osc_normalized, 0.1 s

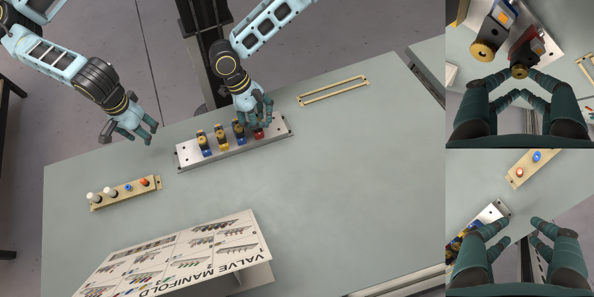R 412 -300 170, 0 0 -100, -61 -79 0, 33, tips 18 -24 131, 19 25 131, -19 25 131, -19 -24 131. L 468 25 118, 34 28 -90, -64 77 0, 21, tips 19 19 131, 19 -19 131, -19 -6 127, -19 8 127. Base. Camera 834 -110 763, -45 1 -89, 29 95 -14

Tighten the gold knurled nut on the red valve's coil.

[0.000, 0.000, 0.000, 0.000, 0.000, 0.000, 0.41, 0.000, 0.000, 0.000, 0.000, 0.000, 0.000, 0.000, 0.000, 0.000, 0.000, 0.000, 0.000, -0.016, 0.011, 0.005, 0.001, 0.000, 0.313, 0.51, 0.000, 0.016, 0.000, 0.000, -0.015, 0.001, 0.000, -0.016, 0.004, 0.000, 0.014, 0.003, 0.000, 0.000, 0.000]
